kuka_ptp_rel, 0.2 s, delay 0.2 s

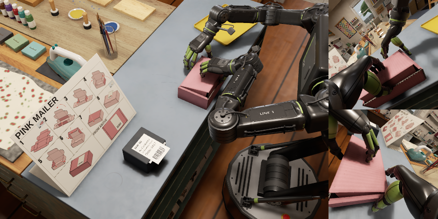R joints 47 41 -43 102 73 -70 -3, 492 -122 911, -9 16 -98, 66 74 6, 96, tips 15 -13 123, 20 97 127, 4 106 125, -13 107 122, -28 101 104. L joints 80 23 -92 127 28 -86 89, 421 -30 948, 21 -12 -97, -93 28 -24, 57, tips 15 -10 124, 21 -80 125, 4 -84 125, -12 -79 122, -27 -78 109. Torso joints 409. Base. Camera 341 941 1955, 18 -59 -79, -96 -28 -1

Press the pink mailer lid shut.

R: SET_index({index_x 0.4, index_y 1.3, index_z -0.1})
L: PTP_REL {A1 0.97, A2 -0.19, A3 1.35, A4 -2.49, A5 6.74, A6 1.43, A7 -3.78}
L: GRIP(80.3)
L: SET_thumb({thumb_x 0.0, thumb_y 11.4, thumb_z 0.0})
L: SET_index({index_x -0.1, index_y -14.0, index_z 0.0})
L: SET_middle({middle_x 0.8, middle_y -12.9, middle_z 0.8})
L: SET_ring({ring_x 0.0, ring_y -12.4, ring_z 0.0})
L: SET_little({little_x 0.0, little_y -13.4, little_z -2.0})
